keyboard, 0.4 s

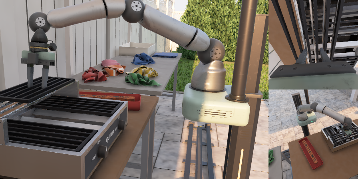R -349 257 1000, -4 99 -17, 97 0 -23, 46. Camera 441, 1 26 97, 100 -3 0

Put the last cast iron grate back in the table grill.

> r8 x20
